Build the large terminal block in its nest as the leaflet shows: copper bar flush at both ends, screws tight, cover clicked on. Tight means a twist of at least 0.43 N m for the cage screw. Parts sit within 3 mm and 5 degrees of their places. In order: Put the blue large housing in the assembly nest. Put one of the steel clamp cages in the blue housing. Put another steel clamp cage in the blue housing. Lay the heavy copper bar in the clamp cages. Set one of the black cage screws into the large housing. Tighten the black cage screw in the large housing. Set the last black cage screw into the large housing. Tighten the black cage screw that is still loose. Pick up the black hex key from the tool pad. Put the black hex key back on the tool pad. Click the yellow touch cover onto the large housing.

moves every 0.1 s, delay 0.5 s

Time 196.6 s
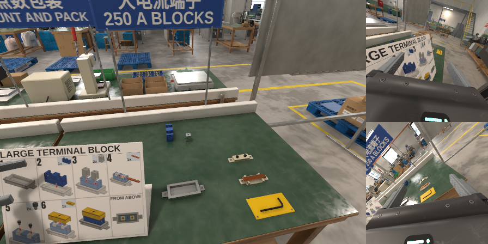C535 R628588285490518598591542501110e632537167 L402588318590510543544496410110e352599226 E500534

hold
R500498500 L500497500
R500492500e500492500 L500491500e500491500
R500483500e500483500 L500484500e500482500
R500477500e500477500 L500477500e500478500
R500474500e498474500 L500473500e499478501
R500476500e498476500 L500475500e499479501
R500480500e499481500 L500481500e500481500
R500482500e500483500 L500483500e501482500
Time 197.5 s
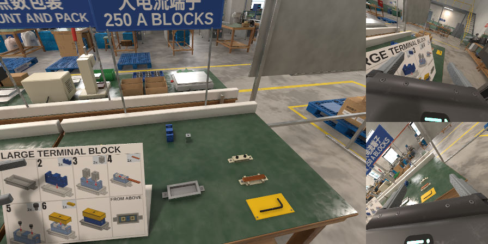C535 R628588285490518598591542501110e632536167 L402588318590510543544496410110e352599226 E500534

R500481500e500481500 L500482500e501481500
R500480500e500480500 L500480500e500480500
R500483500e501483500 L500483500e500481499
R500490500e502489500 L500490500e501484498
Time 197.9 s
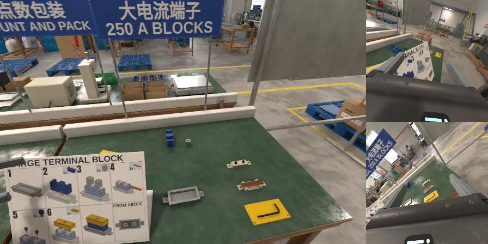C535 R628586285490518598591542501110e631535167 L402586318590510543544496410110e351598227 E500534

hold
hold
hold
hold
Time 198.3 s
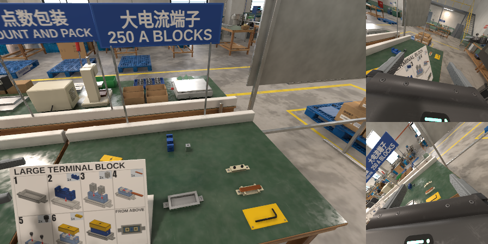C535 R628586285490518598591542501110e631535167 L402586319590510543544496410110e351599227 E500534

L500499500
B500500502
B500500509
B501500520
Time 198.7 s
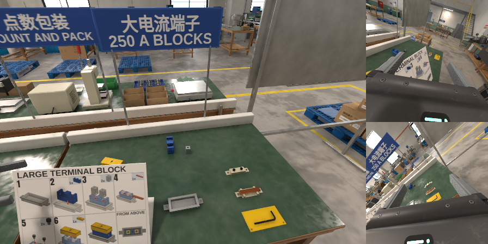C535 R628588285490518598591542501110e632537167 L402588319590510543544496410110e352599226 E500534

B502500530
L499500500 B502500539
R499500501e499504498 B502500548
Re499504498 L499500499 B503500556
R500499500 B503500563
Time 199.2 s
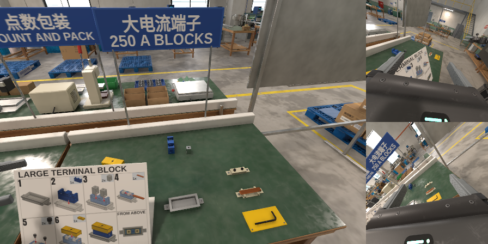C535 R628588285490518598591542501110e632537169 L402588319590510543544496410110e351599225 E500534

Re499502499 B503500570
R499500501 L499500500 B504500573
B504500577
B504500580
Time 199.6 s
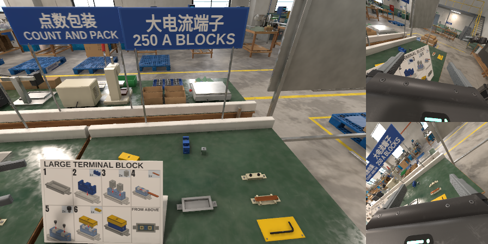C535 R628588286490518598591542501110e633538170 L402588318590510543544496410110e351599223 E500534

B504500580
B504500580
B504500579
B504500575
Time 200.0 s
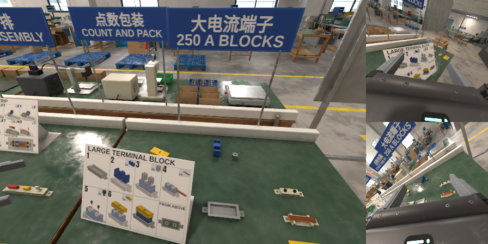C535 R628588286490518598591542501110e633538171 L402588318590510543544496410110e351599222 E500534

B504500570
B503500564
B503500559
B503500550
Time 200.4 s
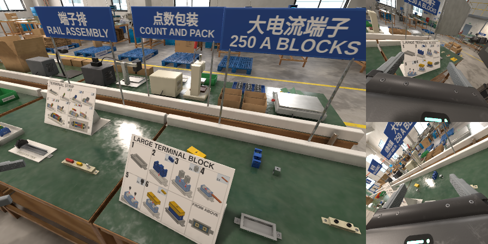C535 R628588286490518598591542501110e633538170 L402588318590510543544496410110e351599222 E500534

L501500500 B503500542
R501500500 L501500501 B502500533
B501500522
R501500499e501496501 L501499500 B500500512
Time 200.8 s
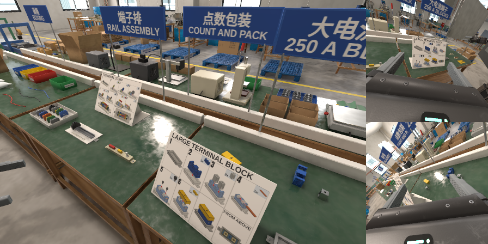C535 R628588286490518598591542501110e632538169 L402588318590510543544496410110e351599223 E500534

R501500498e502493503 L501499500
hold
R500500500
hold
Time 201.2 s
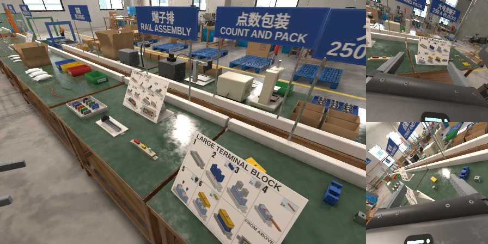C535 R628588286490518598591542501110e632538167 L402588318590510543544496410110e352599225 E500534

hold
hold
E493503
E471512
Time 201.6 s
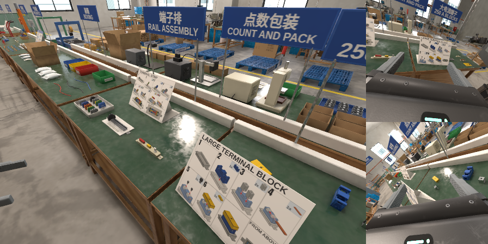C535 R628588285490518598591542501110e632537167 L402588319590510543544496410110e352599226 E500534

E440524
E414535
E405539
E418533
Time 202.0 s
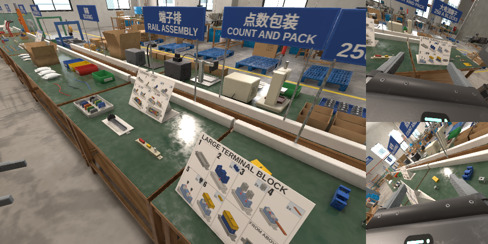C535 R628588286490518598591542502110e632537168 L401588318589510544544496410110e352599226 E499534

E448521
hold
hold
hold
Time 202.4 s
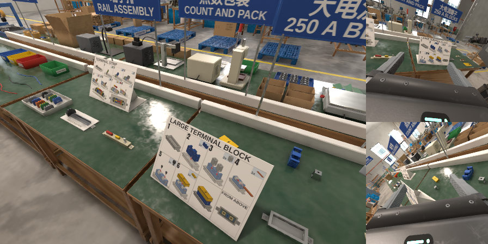C542 R605585323461518590586542529110e644534211 L379585285572510569569496428110e359596182 E482542

hold
hold
hold
R500508510497502498460
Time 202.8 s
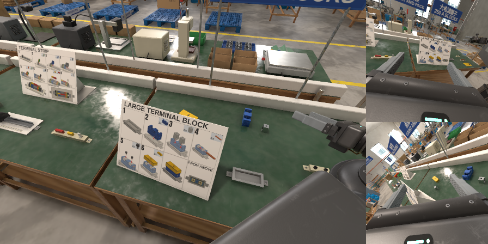C546 R586584340445518582579542544110e645533238 L371584263559510580581496441110e370595158 E472546

R500518522494505496460
R499529535491508494460
R500536543488509492460
R500540546486510492467
R499541548486511491500
R499540547486512491500
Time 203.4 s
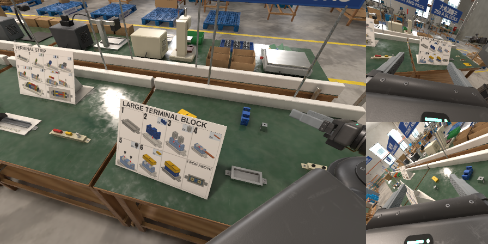C546 R586586344447521582581542541110e647533245 L371584263559510580581496442110e370595158 E471546

R500540546486512490500
R500540547486511490500
R500539547486511491500
R501539546486512491500
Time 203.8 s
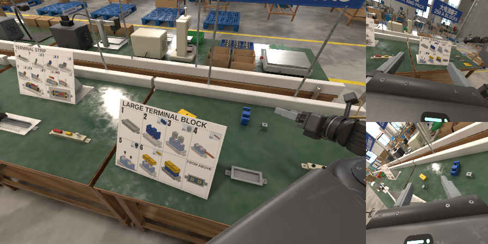C546 R586602362462541583590538522058e649537272 L371584263559510580581496442110e370595157 E471546

R501539545486512490500
R500539545485512490500
R500538545486512491500
R500536541487511491500e453529551
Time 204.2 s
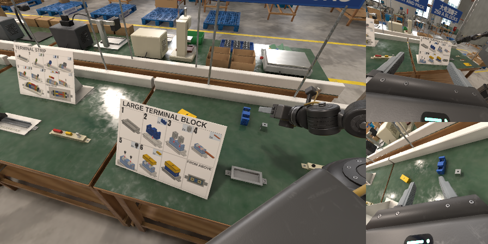C546 R585619382481562576596528501058e644545301 L371584263559510580581496442110e370595157 E471546

R501534534488510492500
R500527522492506495500
R500521510496503497500
R502511503
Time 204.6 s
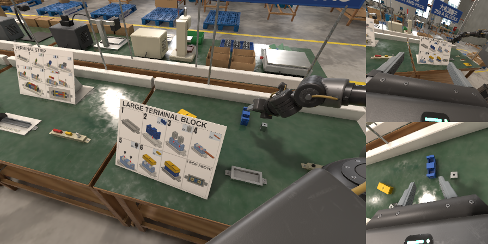C546 R585636402502577563597513480058e629562325 L371584263559510581581496442110e370595157 E471546

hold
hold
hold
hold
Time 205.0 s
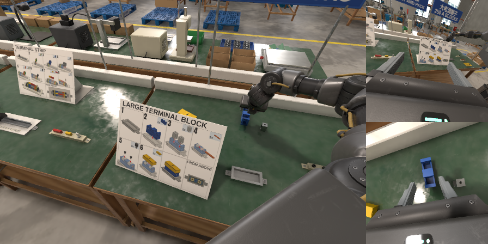C546 R586650415516585550595501469058e615570338 L371584262559510580581496442110e371595157 E471546

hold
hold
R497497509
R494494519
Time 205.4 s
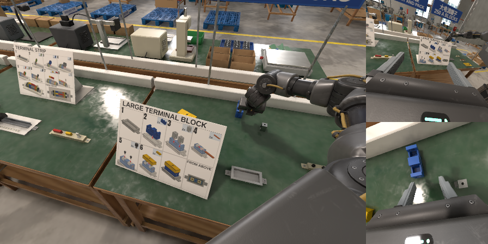C546 R586652416517585550595500468058e614570339 L371584263559510580581496442110e370595158 E471546

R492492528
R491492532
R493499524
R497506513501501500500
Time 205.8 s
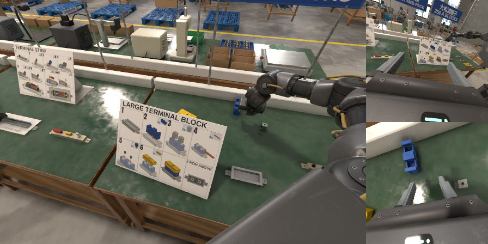C546 R586652416517585550595500468058e613570339 L371584263559510580581496442110e370595158 E471546

R499506505
R500503501
hold
hold
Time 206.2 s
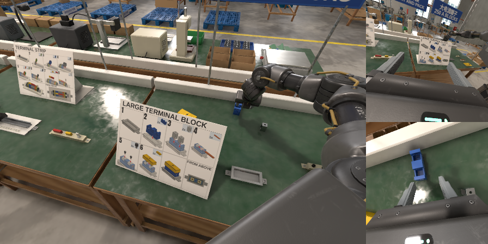C546 R582649428517585550595500468058e604571345 L371584263559510580581496442110e370595157 E471546

hold
hold
R498501509
R497504519
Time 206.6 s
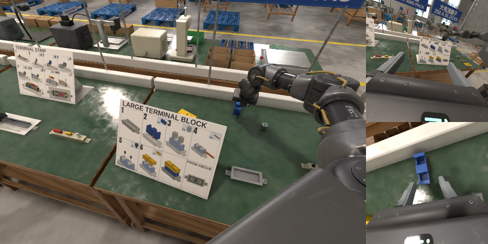C546 R582651430518585550594500467058e602573346 L371584263559510580581496442110e370595157 E471546

R498512522
R501520520
R504525518500500500500
R506525515
R505522512
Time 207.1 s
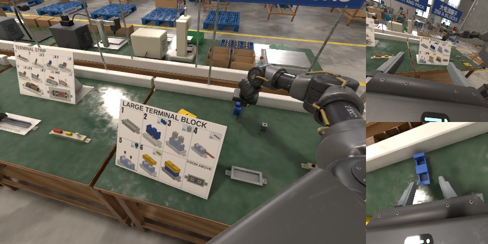C546 R581651433517585550594500467058e598573348 L371584263559510580581496442110e370595158 E471546

R503517509500500500466
R501509505
hold
hold
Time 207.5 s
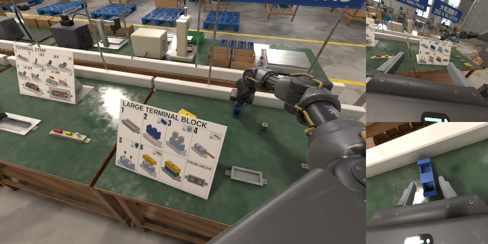C546 R582659440517585550594500467058e590577350 L371584263559510580581496442110e370595157 E471546

hold
hold
hold
hold
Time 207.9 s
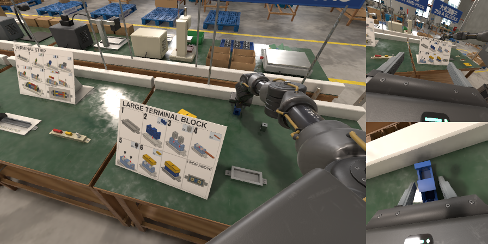C546 R583666444517585550594500467044e578582353 L371584263559510580581496442110e370595157 E471546

hold
R501488497
R501477492500498500500
R500479480500492500500
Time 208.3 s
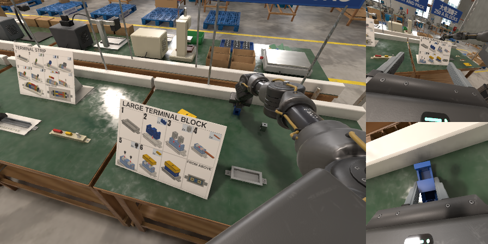C546 R583666444517585550594500467036e578582353 L371584263559510580581496442110e370595157 E471546

R499488469500486500500
R499493462500482501500
R498496453500478501500
R497497443500475501500
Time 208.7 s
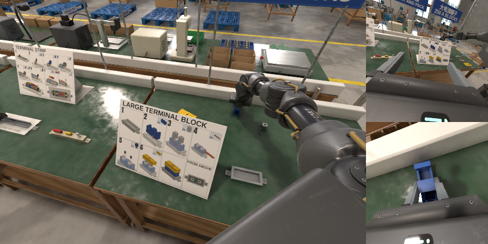C546 R584663443517585550594500467036e586579351 L371584262559510580581496442110e370595157 E471546

R497497437499473500500
R497497435499472500500
R496498435499472501500
R497498436500472501500
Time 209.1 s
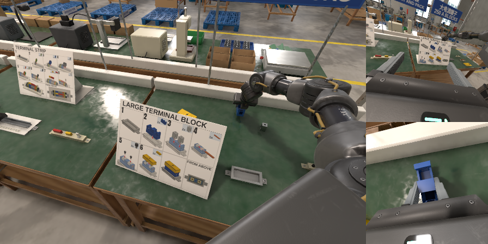C546 R583658430506585553599500488036e609574341 L371584263559510580581496441110e370595157 E471546

R497498436500472501500
R497498435499472501500
R497498435499472500500
R498497435500473500500
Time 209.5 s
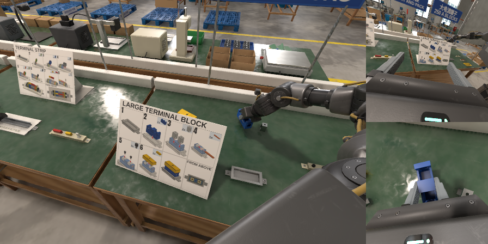C546 R581657403486585551596499527036e629565325 L371584263559510580581496441110e370595158 E471546

R498497434500472501500e513481476
R499498435500472501500
R499498438500474501500
R499499443499476500500
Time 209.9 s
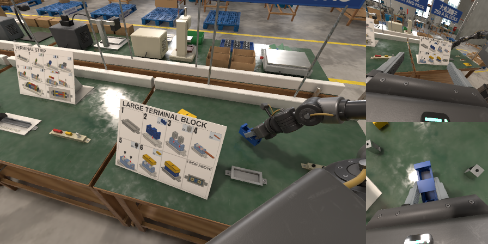C546 R580656376467585541578500563036e638555313 L371584263559510580581496441110e370595157 E471546

R499505460499483500500
R500511477499490500500
R500509490
R501504497
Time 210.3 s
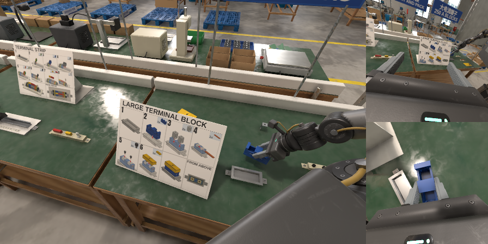C546 R579654348453585525546499589036e643546303 L371584263559510580581496442110e370595158 E471546

hold
hold
hold
hold
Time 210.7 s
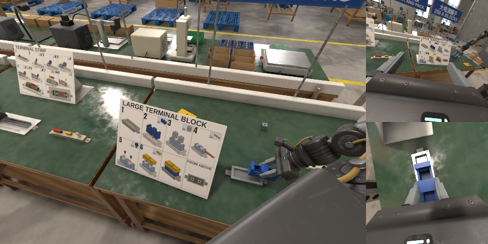C546 R579657333449585513526500596036e643546303 L371584263559510580581496442110e370595158 E471546

hold
R490500502
R480500505
R473500506501499500500
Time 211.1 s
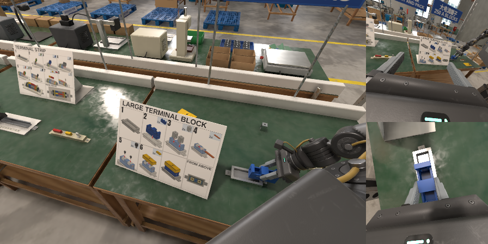C546 R579657333449585513526501596036e643546303 L371584263559510580581496442110e370595158 E471546

R473501507
R480506504
R491510502
R497511501
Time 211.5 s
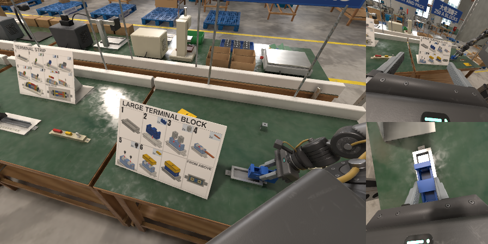C546 R576658333449585513526501596036e642548305 L371583263559510580581496442110e370595158 E471546

R500511500
R500507500
hold
hold
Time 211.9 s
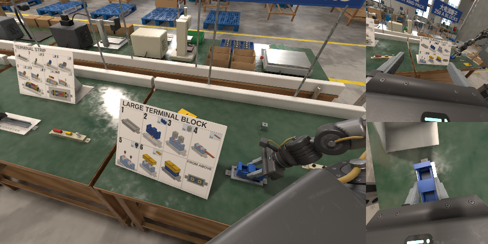C546 R567659335449585514525500597036e640553309 L371584263559510580581496442110e370595157 E471546

hold
R500500499500500500518
hold
hold
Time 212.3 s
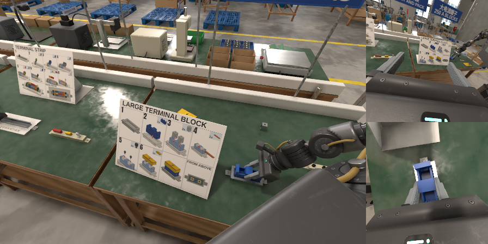C546 R566663336449585514526500597036e639556311 L371584263559510580581496442110e370595157 E471546

hold
hold
hold
R505489499
R511476498500500500488
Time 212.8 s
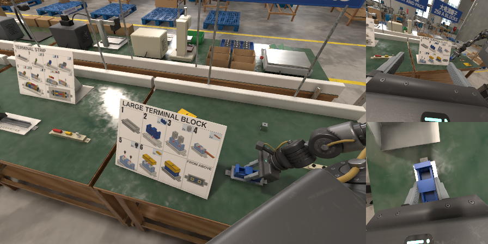C546 R566663335449585514526500597051e639556311 L371584263559510580581496442110e370595157 E471546

R514467498
R516465500e511473474
R521472517500501501500
R526483536500502501500
R530493547499502500500
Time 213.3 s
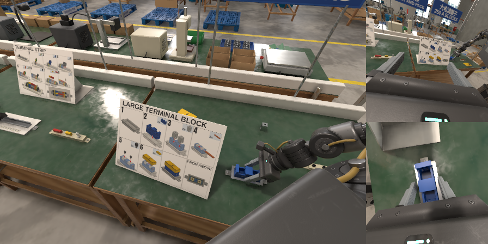C546 R568660335449585513525500597054e641551308 L371584262559510580581496442110e370595157 E471546

R532498552500503500500
R531500553500503500500
R531501552500502500500
R531501552500502500500
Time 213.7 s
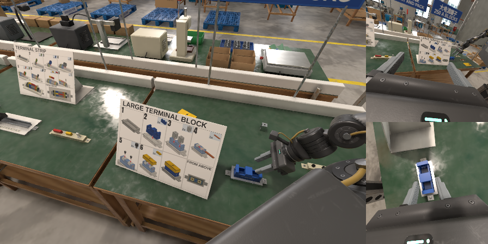C546 R576647340449585515527499596042e644543301 L371584263559510580581496442110e370595158 E471546

R532502552500503500500
R532502552
R531503551501502499500
R528503547501502499500
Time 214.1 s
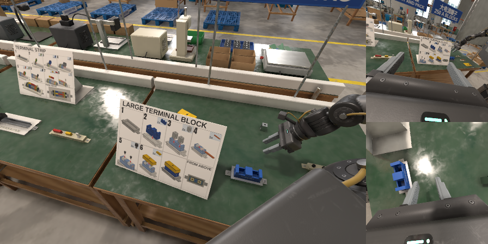C546 R589646361449585516530500595042e642547306 L371584263559510580581496442110e370595157 E471546

R524504541500502499500e468526539
R517507530500502499500e469518535
R509511519e476511524
R505511508
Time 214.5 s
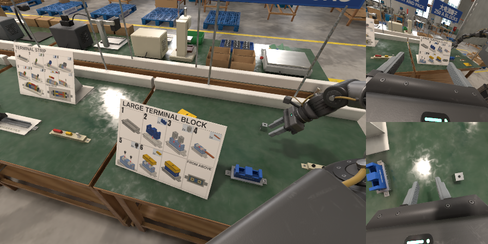C546 R603647384449584517533501594042e636557317 L371584263559510580581496442110e370595157 E471546

R502505503
hold
hold
hold
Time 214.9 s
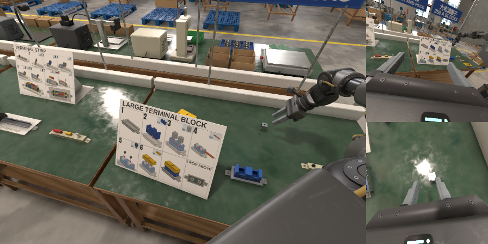C546 R612649399449584519536501593042e624566330 L371584262559510580581496442110e370595157 E471546

hold
R496508501
R492516502
R489521504
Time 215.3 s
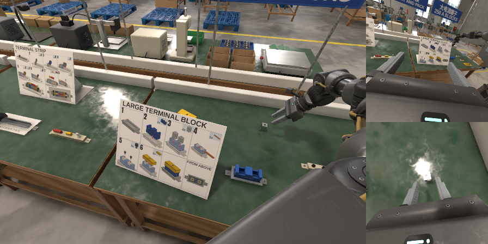C546 R613651400450585519536500593042e622567332 L371584263559510580581496442110e370595158 E471546

R489522504
R490520504
R493514503500501500472
R496507501
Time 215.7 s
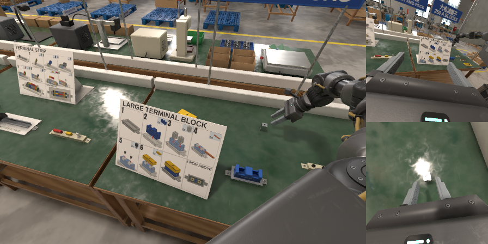C546 R611655401450585519535500593042e621569333 L371584263559510580581496442110e370595158 E471546

hold
hold
hold
hold
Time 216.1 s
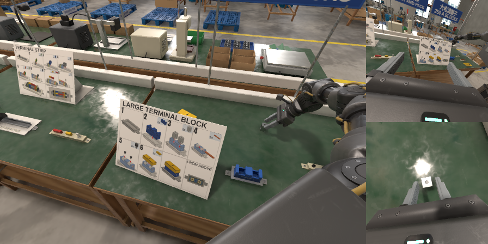C546 R607663402450585519536501593042e617574335 L371584263559510580581496442110e370595157 E471546

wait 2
R499488498
R495477493
R488477479500499500500
R478482466500498500500
R472485459501497500500
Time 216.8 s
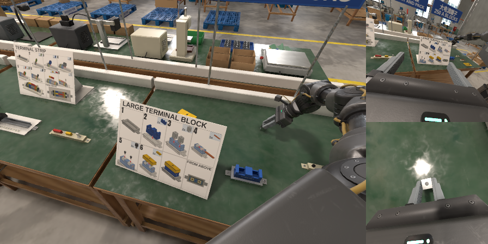C546 R607664402450585519536500593024e617574335 L371584263559510580581496442110e370595157 E471546

R466487453
R464489450500498501500
R464490449499497501500
R465491449499497501500
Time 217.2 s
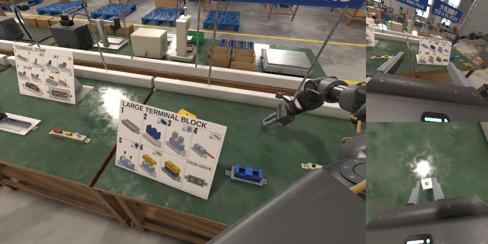C546 R603656397451585519536500593024e629565325 L371584263559510580581496441110e370595157 E471546

R466491449500497501500
R466491450500497501500
R465491450499498501500
R466491451499498501500
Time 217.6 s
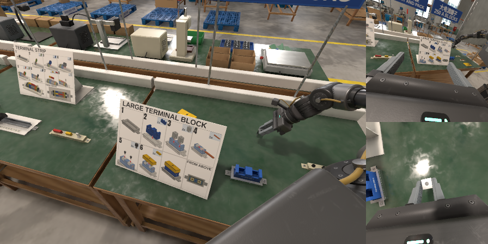C546 R590651379451585518533499594024e637556315 L371584263559510580581496442110e370595157 E471546

R469492455500497500500
R477498467
R486507480
R494509491499499501500
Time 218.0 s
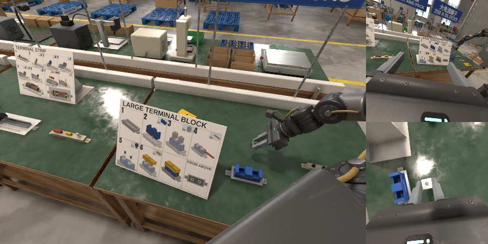C546 R574647355450585516529499596024e641547308 L371584263559510580581496442110e370595158 E471546

hold
hold
hold
hold
